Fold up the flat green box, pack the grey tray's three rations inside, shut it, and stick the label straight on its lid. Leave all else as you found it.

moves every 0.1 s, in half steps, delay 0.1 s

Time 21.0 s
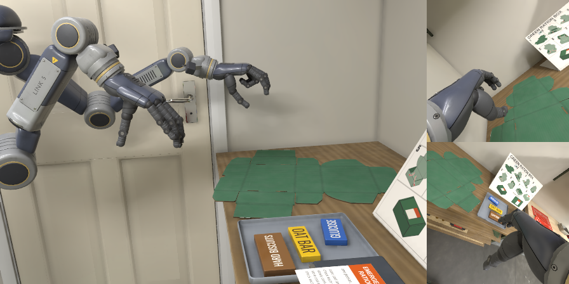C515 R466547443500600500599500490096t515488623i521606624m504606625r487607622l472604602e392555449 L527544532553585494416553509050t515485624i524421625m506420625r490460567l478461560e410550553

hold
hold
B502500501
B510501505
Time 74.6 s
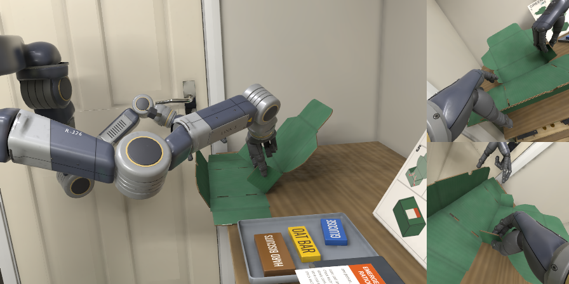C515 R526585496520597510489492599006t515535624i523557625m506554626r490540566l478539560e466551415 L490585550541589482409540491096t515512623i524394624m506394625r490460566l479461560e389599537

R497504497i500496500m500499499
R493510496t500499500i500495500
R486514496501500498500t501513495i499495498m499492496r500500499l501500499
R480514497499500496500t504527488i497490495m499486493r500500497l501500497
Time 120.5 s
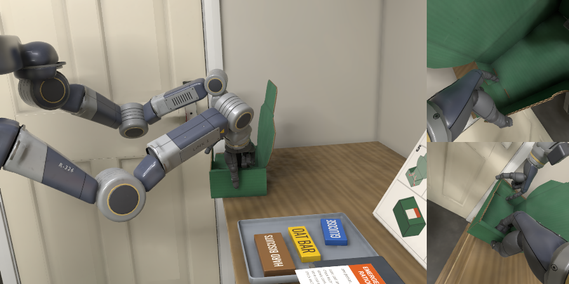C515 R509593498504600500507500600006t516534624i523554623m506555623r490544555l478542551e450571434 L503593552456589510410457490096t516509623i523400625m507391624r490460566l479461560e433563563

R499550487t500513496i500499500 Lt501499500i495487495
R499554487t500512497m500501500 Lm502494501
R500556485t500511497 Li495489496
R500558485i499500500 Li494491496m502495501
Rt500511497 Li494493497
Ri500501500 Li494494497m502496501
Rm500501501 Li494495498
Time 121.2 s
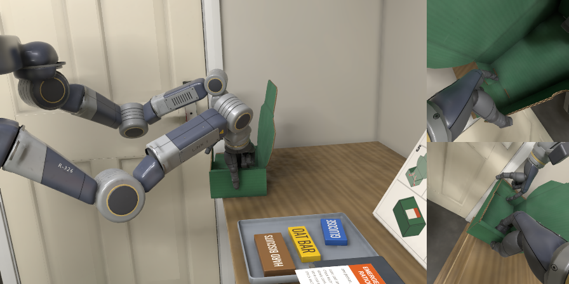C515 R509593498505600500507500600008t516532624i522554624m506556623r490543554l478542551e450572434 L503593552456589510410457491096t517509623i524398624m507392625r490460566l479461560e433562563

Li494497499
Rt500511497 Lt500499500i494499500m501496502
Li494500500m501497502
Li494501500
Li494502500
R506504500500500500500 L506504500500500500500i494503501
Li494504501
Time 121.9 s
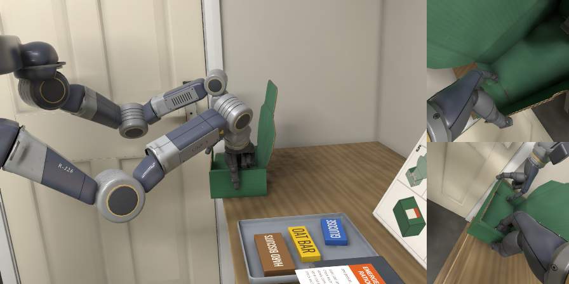C515 R509593497506600499507500600009t516532624i523555624m506557624r490543554l478542551e450572434 L503593552457590510410458491096t517509622i523400625m506393626r490460566l479461560e433563563

R504506501 Lt500499500i494504501
Rt500511497i500499500m500499500 Lm502495499
Li495504501
hold
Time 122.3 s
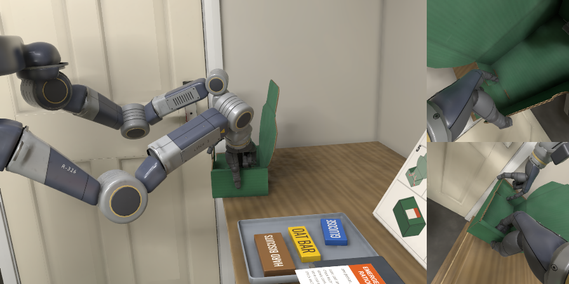C515 R510593498507600499507500600008t516533624i523555624m506557624r490544555l478542551e450572434 L505593552457590509410458491096t516509622i522401626m505394627r490460566l479461560e433563563

R493520494502502507500 L488512497505502505500i496504500
R487546486502504515500 L480522497509504513500i496503500m503496498
R484560481502504517500t500511497 L478528498508504515500
R486562482498502514500 Lt499502501i495504501m503499500
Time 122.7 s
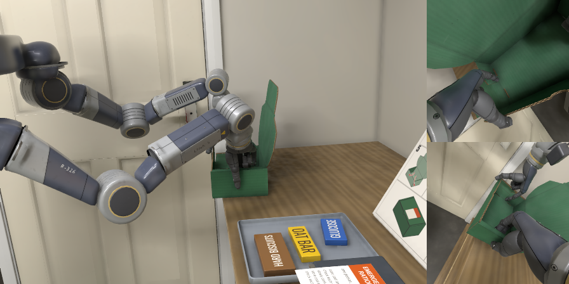C515 R509593498504600502508498600009t514531625i523554624m506556624r490544554l478542551e449572434 L503593552455589511411456491096t516508622i523400626m506391624r490460566l479461560e433562563

L490528497t499503501
Lt499503500m502500501
Lm502500502
Li496502500
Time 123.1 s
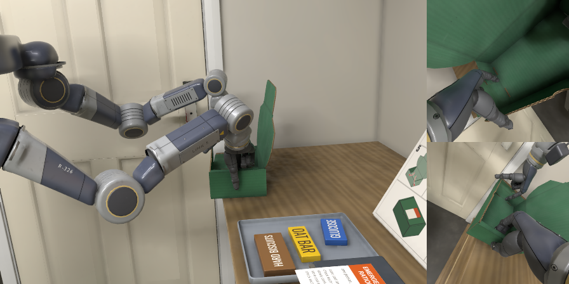C515 R509593497504600501507498600009t515531625i523554624m506556624r490543554l478542551e449572434 L502593552456589511410457490096t515514622i523402626m507392624r490460566l479461560e433563563

R504504499500500500500 L504504499500500500500t500498501m502500502
Lt500497501i496501500m502500502
hold
Lt501494502i497498499
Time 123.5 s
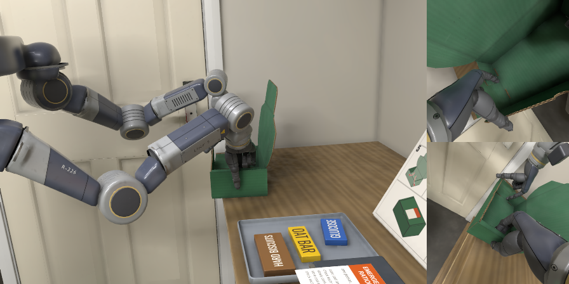C515 R510593497505600500506500600008t515533624i523554624m506556624r490544555l478542551e449572434 L504593552457590510410458490096t514516622i522404627m506394626r490460566l479461560e432564563

Lt501495502i497498499
Lt501495501i497498499
R499514498501502504500 L495510496503502505500
R494538490501504511500 L491520495504504509500t501494501m502501500
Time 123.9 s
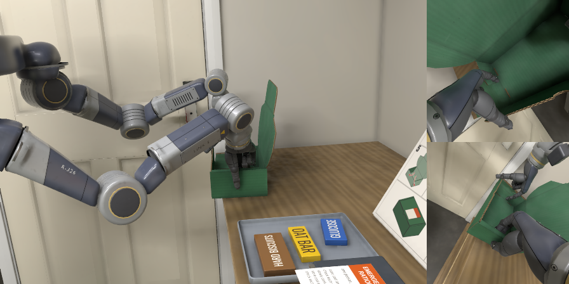C515 R510593497505600501507499600008t515533625i523554624m506556624r490544555l478542551e449572434 L503593552456589510410457490096t515513623i522403626m506392626r490460566l479461560e432563563

R492558485500504515500 L486528496505506512500t501496501i498499499
R492560485 L488530497503504511500t501497501i498499500
R492560485 Lt501497501i497500500m502503502
R494560486 Lt500497500i497501500m502504502
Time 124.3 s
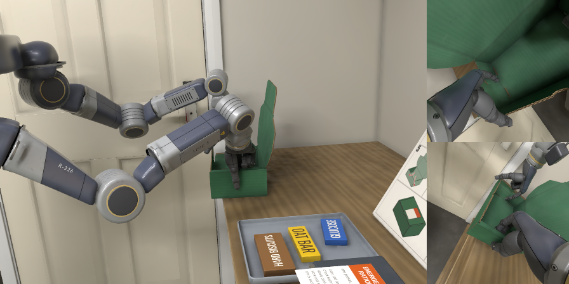C515 R509593497504600502507498600009t514531625i523554624m506556624r490543554l478542551e450572434 L503593552455589512411456491096t516510623i523402626m506391624r490460566l479461560e433562563

Lt500498500i497501500
Lm502504502
R506504500500500500500 L506504500499500502500t500498501i497501501m502504503
Li497502500m501504503
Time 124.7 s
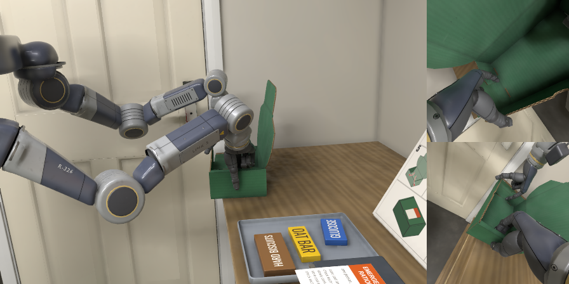C515 R509593497505600499506501600008t515532624i523554624m506556624r490543555l478542551e450572434 L503593552457590511410458491096t516510623i523403627m507393625r490460566l479461560e433563563

R504506501505502504500 Li497501500m501504502
L493504496t500496501i497499499m501502501
Li497500501
hold
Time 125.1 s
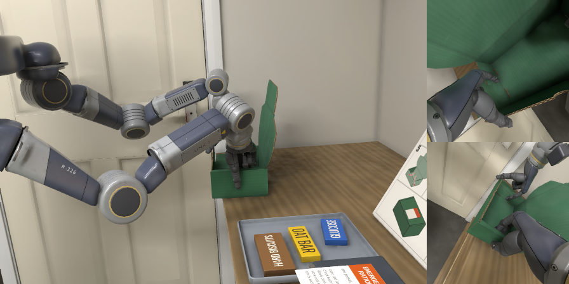C515 R510593497505600500507499600008t515533625i523554624m506556624r490544555l478542551e450572434 L504593552456589511410457490096t515510623i523404626m506394626r490460566l479461560e433563563

R498508499t501510497m500501500 Li498500500m502502500
R499512498 Lt500498500i498498499
R497516497t501509497 Li498497499
R497518497501502504500 L497506497502502501500i498497499
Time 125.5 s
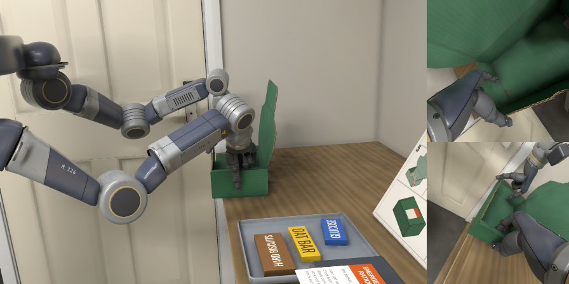C515 R510593497505600501507499600009t515532625i523554624m506557624r490544555l478542551e450572434 L504593552456589511410456490096t516509623i523403627m506394626r490460566l479461560e433563563

R495522495500502506500i500501500 Li498497499m502502500
R495526495t501509498l500500501 Li498496499
R493528494r500499502 Li498497499
R493530494 Li498497499
hold
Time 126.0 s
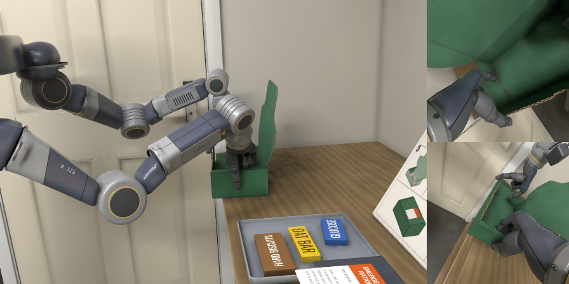C515 R510593497505600501507498600010t515531625i523555624m506557624r490544555l478542551e449572434 L504593552456589511410457490096t516509623i523403626m506394625r490460566l479461560e433563563

R501500498500500500500m500501500 L501500498500500500500i498496499m502501500
hold
Rl501500500 Li499497499
Rt500508498 Li499498499
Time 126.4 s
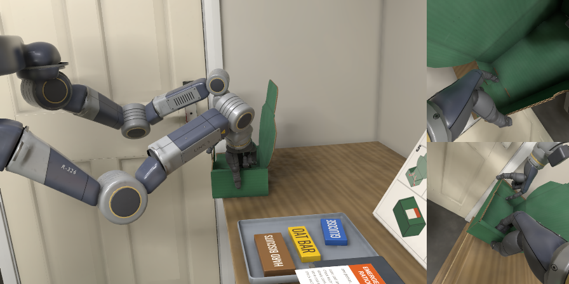C515 R510593497506600501507499600009t516533625i523555624m506558624r490543556l478542552e449572434 L504593552455589510411456490096t515509623i522402626m507394625r490460566l479461560e433563563

Li499498500m501501501
Li499497499
Li499498499
R496504499
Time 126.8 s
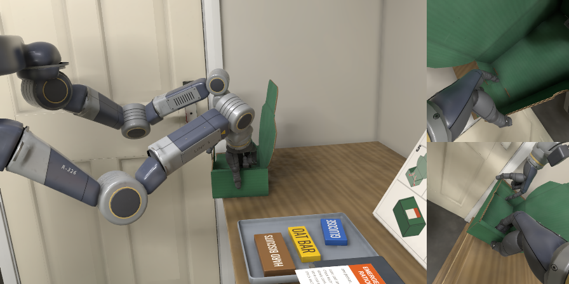C515 R510592497506600501507498600009t515533625i523555624m506558624r490543556l478542552e449572434 L504593552456589510411456490096t515509623i523402626m507393625r490460566l479461560e433563563

R495516496501500504500 Li499499500
R491530494500500508500 Li499500500
R490536491498502508500
R490540491498502508500 Lm501502500
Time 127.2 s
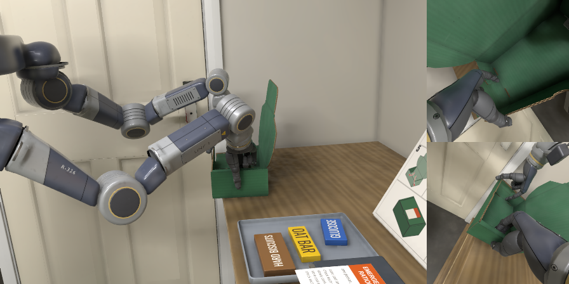C515 R510593497505600502507498600009t515532625i523555624m506558624r490544555l478542552e449572434 L504593552456589510410457490096t515509623i523403626m507393625r490460566l479461560e433563563

R490542491 Li499501500
R488546491497500510500 Lt501499500
R489550489 Li498501501
R487552488499502510500
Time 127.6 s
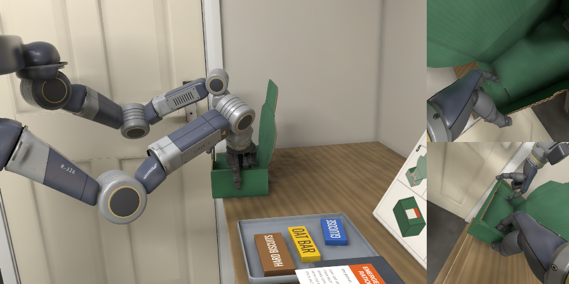C515 R510593497505600501507498600010t515532625i523555624m506558624r490543555l478542551e450572434 L504593552456589510410457490095t516508623i523403626m506394625r490460566l479461560e433563563

R487556488499502512500
R485560486 Li499499499m501501501
R485564486 Li499498499
R485566486 Li499496498
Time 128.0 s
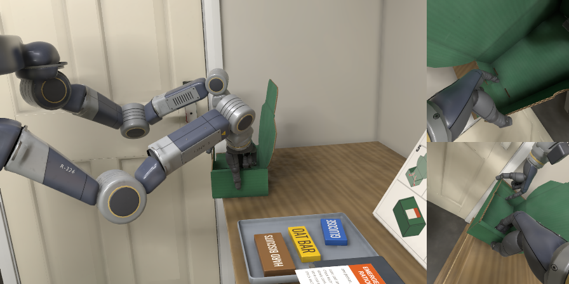C515 R510593497505600502507498600010t515532625i523555624m506558624r490543554l478542551e450572434 L504593552456589510410457490095t516508623i523403627m506394625r490460566l479461560e433563563

R483566485498502514500 Li499497499m501501500
Li499499500
hold
R484566483 Li499500500
Lt499500500i499499499
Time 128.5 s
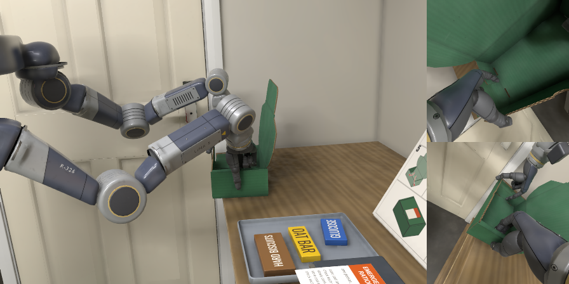C515 R510593498505600502507498600011t515531625i523555624m506558624r490543554l478542551e450572434 L504593552456589510410457490095t516508623i523402626m506394625r490460566l479461560e433563563

Lm501500500
Li499500500
hold
Li500501501m500500501
Rr500499502 Li500502501
R485558488496504514500t501507498i501502501m500501501r500499504l500500501 Li499501500
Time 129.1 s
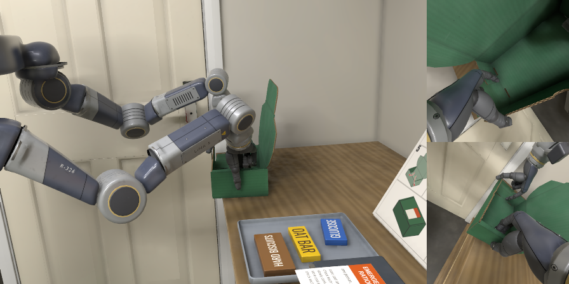C515 R510593498505600502507498600011t515531625i523555624m506558624r490543554l478542551e450572434 L504593552456589510410457490095t515508623i523403626m506394625r490460566l479461560e433563563

R484548489494504513500t500501499i501507501m500505501r500498508l501499504 Li499499499
R486538492495502511500t500497499i501509501m500507501r500497512l501498507
R485528494495502511500t501497500i500508501m500506501l500499504 Lt501499500i499500500
R488520497495502511500t501497500r500498512 Lm501499500
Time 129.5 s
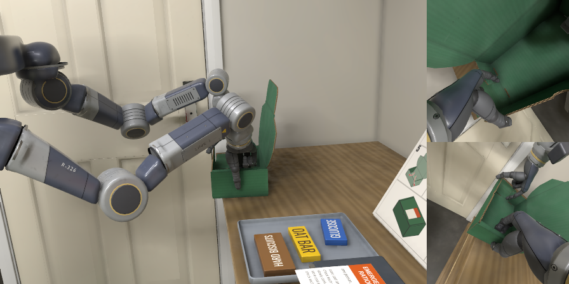C515 R510593497503600499508501600017t514530624i524561625m506563625r490542555l478540555e450571434 L504593552456589510410457490095t515509623i523404626m506394626r490460566l479461560e433563563

R492512500495500509500t500499500r500500511l500500502 Lt501500500i498501501
R494502500496500507500r500500511l501500502
R494496500495500505500r500501509 Li498500500
R496498501r500501508l501499501 Li499498499m501499499
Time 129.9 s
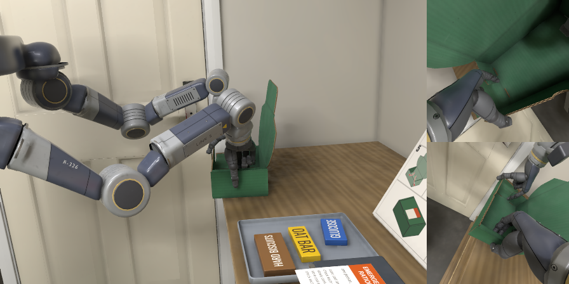C515 R509591498500600495508505600023t515528624i523566626m506566625r490539565l478540559e451569436 L504593552456589510410457490095t516509623i523404627m506394626r490460566l479461560e433563563

Li499497499
R497502497
Rr500501503 Lt499502501
Rr500501502 Lt499503500
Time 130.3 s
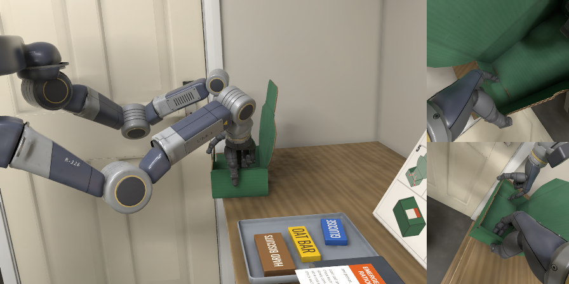C515 R508591498499600494508506599023t515527624i523566626m506566625r490540571l479539560e452568436 L504593552456589510410457490096t516509623i523402626m506393625r490460566l479461560e433563563

Rt501500500i500495500m500496500r500500497
R498502499498500501500i500494500m500495500r500499494 Lt500501500
R498500499496500501500i500494500m500495500
R499500498496500501500i500494500m500495500 Lm501501501
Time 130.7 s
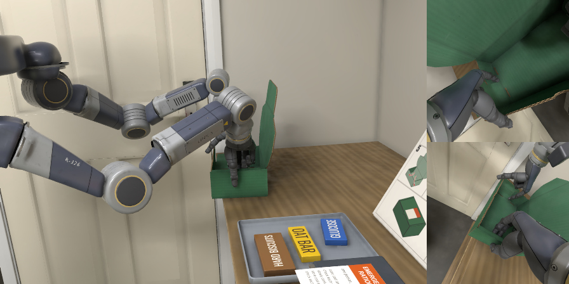C515 R508591498498600493508507599021t515527624i524562626m506562626r490541569l479539560e452568436 L504593552456589510411456490096t515513623i523402626m506393625r490460566l479461560e433563563

R499502498496500501500i500494500m500495500 Lt500498501
R498502499494500500500t499500500i500493500m500494500 Lt500496501
R498500499494500500500i500494499m500494499
R499500498494500500500m500494499 Lt501494502
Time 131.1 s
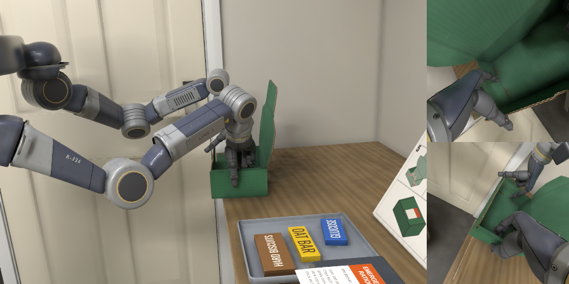C515 R508592498498599489508512599014t515527624i524555626m506556626r490540566l479539560e452566437 L504593552455589511411456490096t515516622i523402626m506393625r490460566l479461560e433563563

R499502498t501510498i499495498m500497498r500500499l500500499 Lt501493503
R499500498498500499500t502520494i498492496m500494496r500500497l500500498 Lt501492503m501502500
R499500498t503530489i496487494m499490493l501500497 Lt501492503
Rt503530489i496487494m499489494r500500497
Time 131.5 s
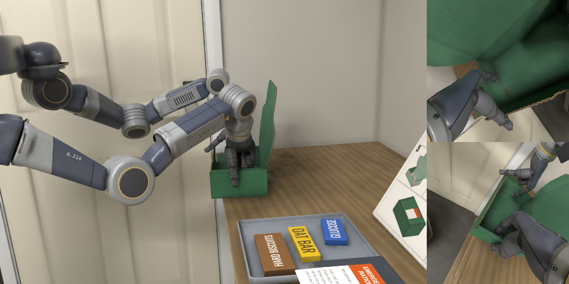C515 R508592498498599485508515599006t515530624i523550625m506551624r490540565l479539558e453565438 L504593552455589510411456490096t515515622i523401626m507393625r490460566l479461560e433562563

Ri497486494m499489494r500500497l501501497 Lt501492503
Rt504529488i499485493r500500497
Rr500500497l500500498 Lt501493502
Rr500500497l500500498
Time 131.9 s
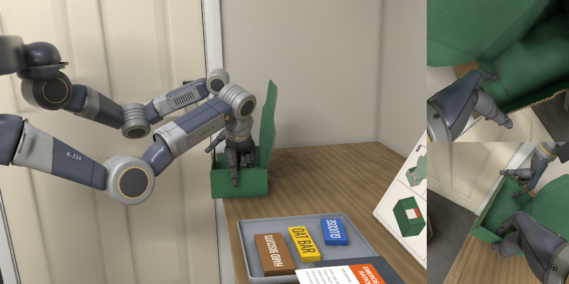C515 R508592498498599485508515599004t514531624i521549625m508550623r490540561l479540555e453565438 L504593552455589510411456490096t515513623i523401626m507394625r490460566l479461560e433562563

Ri496487494l500500498
Ri496488494r500501497l500501498 Li500501500
hold
Lm500500501
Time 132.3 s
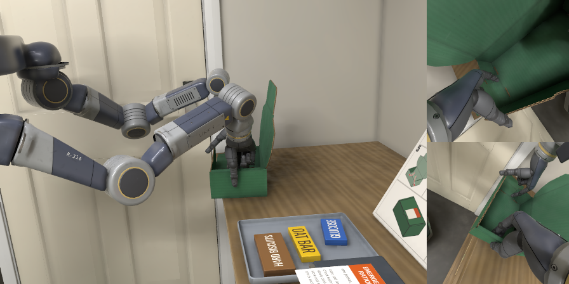C515 R508592498498599485508515599004t516530624i527548625m508550623r490540558l479540552e453565438 L504593552455589510411456490096t515511623i523401626m507394625r490460566l479461560e433563563

Ri493489495r499501499l500501499 Li499502501
Lt501496501
Li499501500
R500504494504502499500t503528489i497487494m497491495r500502499 Lm500501499
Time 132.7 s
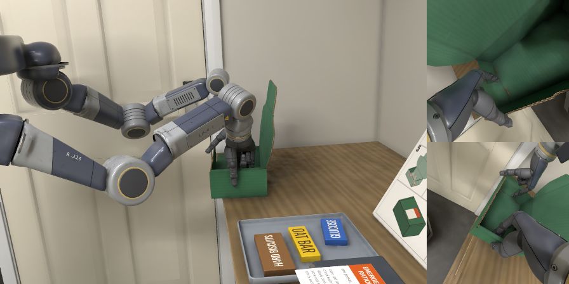C515 R508592498498599485508515599004t515531624i522549625m508550623r490542556l478541551e453565438 L504593552455589511411456490096t515511623i523403627m506394626r490460566l479461560e433563563

R499508487511504499500t503527490 Lt501497501i499498499
R500512485513502499500t503526490i496488495m498491496 Li499499500
R498518483509502498500i494490495m499492496 Li499500500
R498524483506502500500t503525491
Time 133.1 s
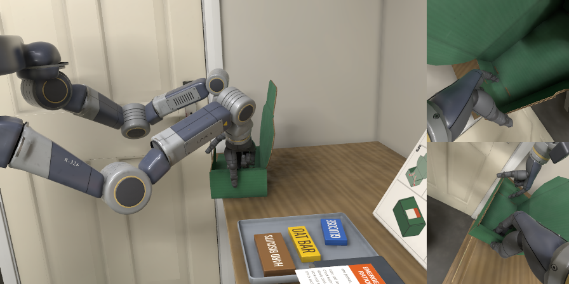C515 R508592497499600493509507599004t515532624i524550625m507551624r490543556l478541551e451568436 L504593552456589511410456490096t516511623i523402626m506394625r490460566l479461560e433563563

R500530485t503523492i497487494m498490495 Li500499500m500499501
R500536485501500502500 Li499500500m500499500
R500540485501500502500 Li500499500
R500542484504500501500
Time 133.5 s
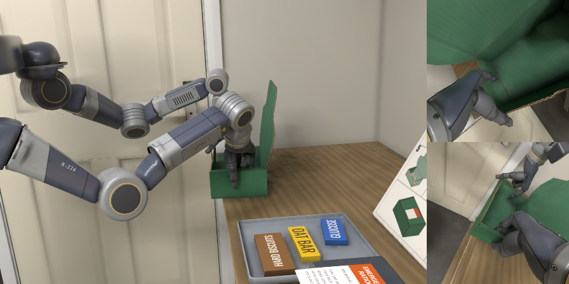C515 R508592497500600498510502599004t515533623i525550625m506552624r490544555l478541551e450571434 L504593552456589511410456490096t516510624i523402626m506393625r490460566l479461560e433563563

R499546481503500503500 Lm500501500
R499548481501502504500 Lt500498500
Rt502523491i495488495 Lm501501501
Lt499498500i500499499
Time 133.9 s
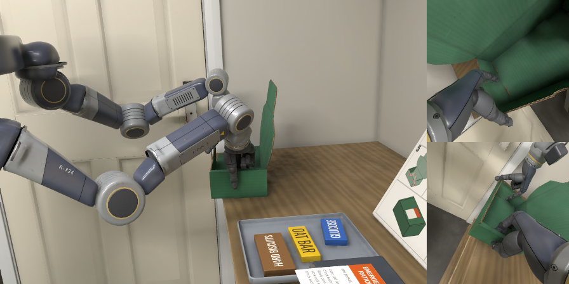C515 R508593497502600502509498600004t515532624i525550625m506551624r490544555l478541551e449573433 L503593552456589511410457490096t516509624i523401626m506393625r490460566l479461560e433563563

Li500498499
Lt499499500
Rt502521492m499491495
R498550483t502517495i499490496m500493497 Li500499500
R499554481t501515495i500492496m500494497 Li500499500
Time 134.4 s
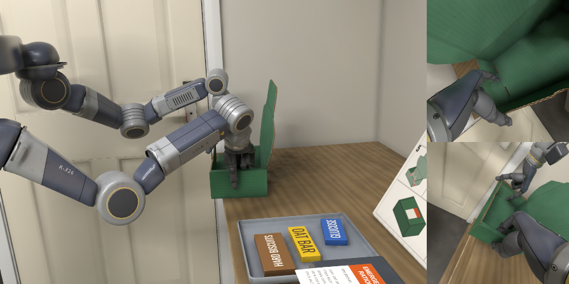C515 R508593497502600502509498600004t515532623i522550626m505551624r490544555l478541551e449573433 L504593552456589511410457490096t515509623i523401626m506394626r490460566l479461560e433563563

R499556481t501513497i499493497m500495498 Li500501500
R499558481t501512497i499494497m499496498
Rt500511497 Li500502501
R498556479i499495498m500497499 Li499503501m501501500
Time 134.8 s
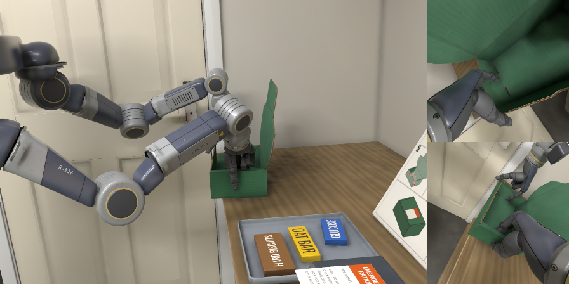C515 R509593497503600501509498600005t516530624i524549625m506551624r490544554l478541551e449573433 L504593552456589511410457490096t515509623i524401626m506394626r490460566l479461560e433563563

Rt500511497 Li499502501
Rm500498499 Lt500499500i500499500
Rt500510498 Li500497499
Ri498496499 Li500496498
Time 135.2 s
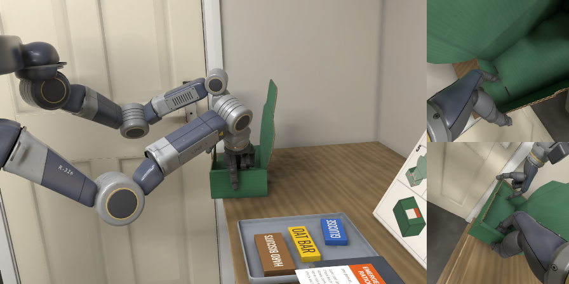C515 R509593497504600501509499600005t516530624i524550625m506551624r490544554l478541551e449573433 L504593552457589511410457490095t516508623i523402627m507394625r490460566l479461560e433563563

Li500496498
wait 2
R498558479 Li500499500
R498562479t500509497i500496498 Li500501501m499500500
Rt500509498m500499500 L501504498i499502501m499500500
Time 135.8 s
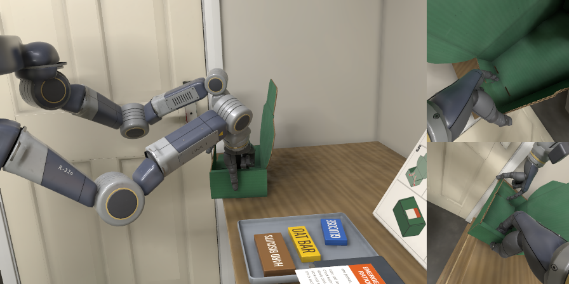C515 R509593497504600501509499600005t516530624i523550625m506551624r490543554l478541551e449573433 L504593552457589511410458490096t516508623i523399625m507394625r490460566l479461560e433563563

R496564478t500508498 Li499503501m499500500
Ri499497499 Li499503501m501500500
hold
Rr500500503l500500501
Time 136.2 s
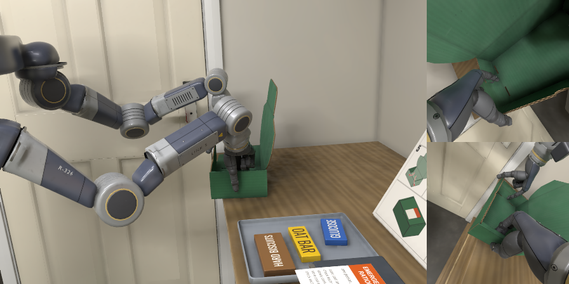C515 R509594497504600501509499600006t515529624i524549625m506551624r490543553l478541551e449573433 L504592552457590511410458491096t515508623i523401626m506394625r490460566l479461560e433563563

hold
Rt500508498
Ri499498499r499499503 Li500501500
Lm500499500
Li500500499
hold
Rr500500504 Li499500500
Lt501500500i500499500
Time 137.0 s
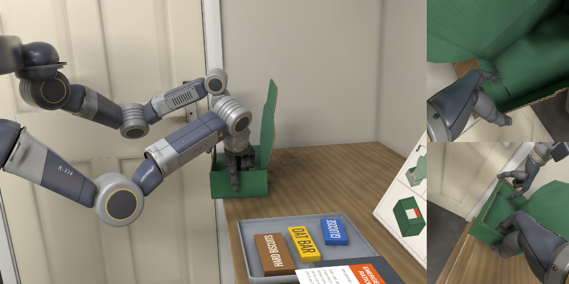C515 R509594497505600501509499600006t515529624i523549625m506551624r490543553l478541551e449573433 L503592552457589511410458491095t516508623i523402626m506394625r490460566l479461560e433563563

Li500500501
Li500501500
Li500501500m500500501
Lt499502500
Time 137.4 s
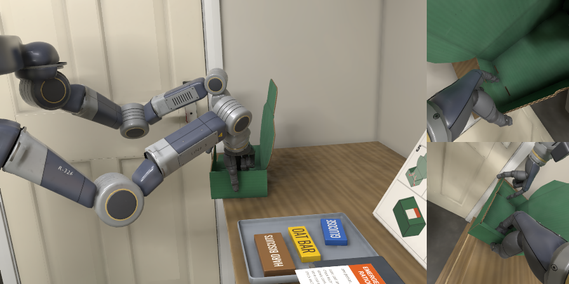C515 R509594497505600501509499600006t515529624i523549625m506551624r490543553l478541551e449573433 L503592552457589511410458491095t516508623i523402626m506394625r490460566l479461560e433563563

Lt499503500i500495499
Lt499503500i501492498
Lm500499500
Lt500501500i500494498
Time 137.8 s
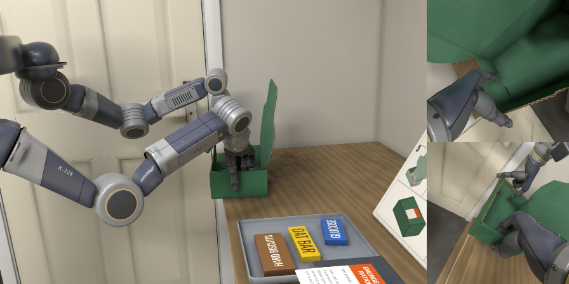C515 R509594497505600501509499600006t515529624i523549625m506551624r490543553l478541551e449574433 L503592552457589511410458491096t515512623i524398625m506394626r490460566l479461560e433563563

Li500494498
hold
R495556480t501511497i499496498m500498499l501500501 Li500495498
R495548480t502520494i498492497m499494497r500499505 L503506497t500499500i500495498m500501500
R495538482t503530488i496487494m499489494r500499504 L504508495
R494528484t503531488i496486494r500500503 L503508490i500497498
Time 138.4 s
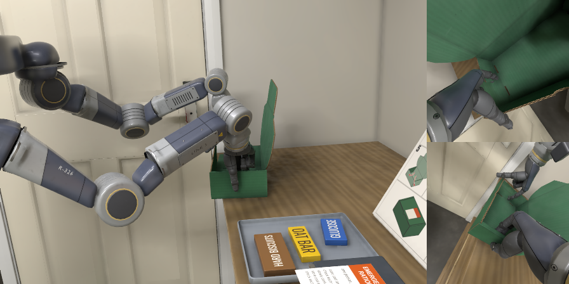C515 R509594497504600500509499600005t515530624i523549625m506550624r490543554l478541552e449573433 L504593552456589511410457491096t514514622i524394624m506393625r490460566l479461560e433563563

R494518486501504511500t503531487i498484493m498488493l500500499 L501508488t501497501i499499499
R492508483m497489494r500500502 L497506474i499502501
R491502479i496485493 L492506461501498502500t503496502i499505502m501501501
R493498463t504532487 L490506444499496502500t504495502i499507503
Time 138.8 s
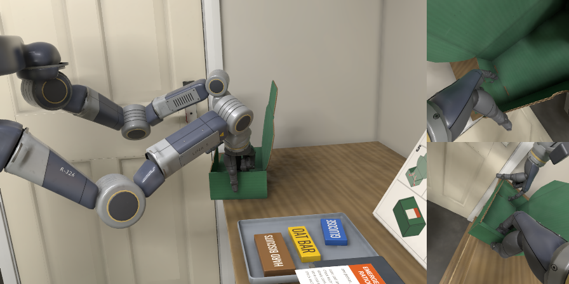C515 R508594494501600499510500599004t515530624i524548625m504549624r490543554l478541551e449574433 L504593549456589511410457490096t513514622i523394624m505393625r490460566l479461560e434563562

R496498445503498503500 L486508430499496502500
R498498433503494503500 L484508423499496502500t504496501i500507501
R498498425501494502500m503489493 L485506425501496504500i500504501m503500500
R498500423499494502500 L486506428501496504500t502499501e519502476
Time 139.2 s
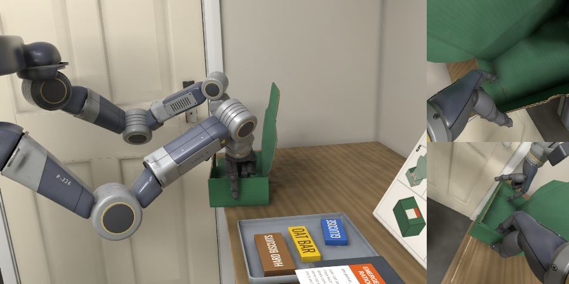C515 R508593482500600501508499600004t515529624i525547625m502549623r490543555l478541551e448577428 L502593535457590509410458486096t516510623i523401626m505395626r490460566l479461560e436566558

R500500423499494502500 L486508430499496504500
R500500423501494502500t503533486i494485492 L485508432499496504500t499500500m502499500
R499500427501494502500 L484508436501494504500m501498500
R499500452 L488508459
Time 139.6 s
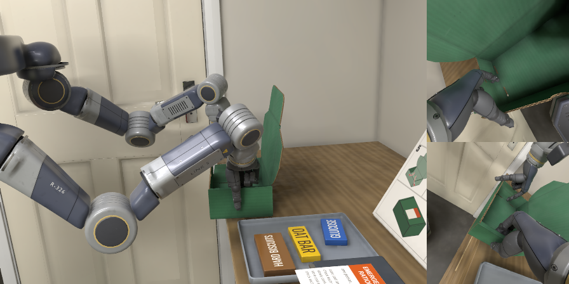C515 R508593467500600501503499600004t515530624i523548625m504549624r490544555l478541551e448579421 L501593520456590507411458483096t517512623i524401626m508395625r490460566l479461560e439567553

R499500479 Lt498499500i498499499
Lm499497500
Li499498499
Lm498496500
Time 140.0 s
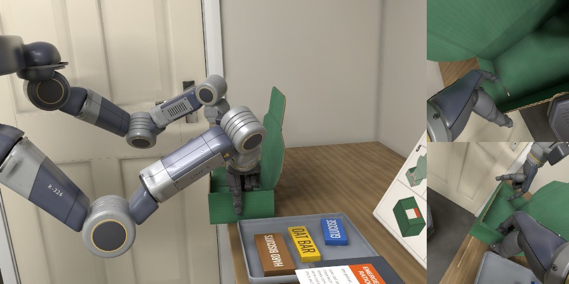C515 R508593462500600501501499600004t515530624i522549625m504549624r490544555l478541551e448580418 L500593517456590507411458482096t516511623i523402626m508395625r490460566l479461560e441567550

Lt499500500i499499500
Lt500501500m497496500
Li499500500
Lm497495500
hold
Li500501500m498495500
Rt502532487i496483492m501487492 Lm499495500
Lm499495500
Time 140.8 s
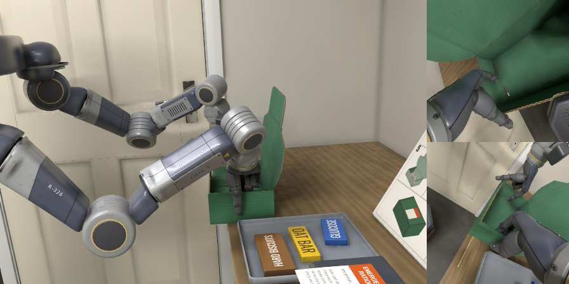C515 R508593462500600501501499600004t514530624i523549625m504549624r490544555l478541551e448580418 L500593517456590507411458482096t515513623i523403626m505394625r490460566l479461560e441567550

Ri496483491m500488493 Li500501500
Ri495482491m500490495 Li500501501m500495500
Rm499492496 Lt500498500i500499500
Rm498495498 L496508501i501493499m500495500
